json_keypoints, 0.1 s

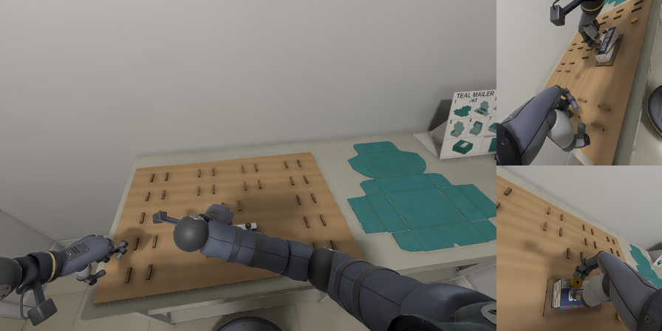R 425 49 953, 0 0 -100, 90 -44 0, 18, tips 14 30 124, 24 63 125, 6 62 125, -10 42 56, -22 42 51. L 340 319 986, 0 0 -100, -77 64 0, 18, tips 17 -24 106, 17 -70 108, 6 -44 74, -10 -41 66, -21 -39 60. Base. Camera 129 -11 1550, 67 -9 -73, -13 -99 0
{"right": {"points": [425.2, 49.5, 1072.6, 408.6, 57.5, 952.5, 442.4, 41.1, 952.6], "thumb": [14.3, 29.9, 124.0], "index": [23.9, 62.5, 125.1], "middle": [6.3, 62.4, 125.3], "ring": [-10.4, 42.4, 55.9], "little": [-22.0, 41.7, 50.6]}, "left": {"points": [339.5, 319.0, 1106.0, 325.0, 331.1, 986.0, 354.1, 306.8, 986.0], "thumb": [17.1, -24.0, 106.2], "index": [17.0, -70.0, 107.6], "middle": [6.5, -43.9, 73.8], "ring": [-9.6, -40.5, 65.6], "little": [-21.4, -38.7, 59.6]}, "base": [0.0, 0.0, 0.000]}

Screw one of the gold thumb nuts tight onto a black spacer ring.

{"right": {"points": [425.4, 49.8, 1072.4, 408.3, 57.9, 952.3, 443.1, 41.5, 952.4], "thumb": [14.3, 28.3, 124.0], "index": [23.9, 64.1, 125.0], "middle": [6.2, 63.9, 125.3], "ring": [-10.4, 42.0, 55.9], "little": [-21.5, 41.2, 50.7]}, "left": {"points": [339.4, 319.2, 1105.9, 324.8, 331.4, 985.9, 354.1, 306.9, 985.9], "thumb": [16.6, -23.8, 106.3], "index": [17.0, -70.1, 107.6], "middle": [6.5, -43.9, 74.0], "ring": [-9.7, -40.4, 65.6], "little": [-21.3, -38.7, 59.6]}}
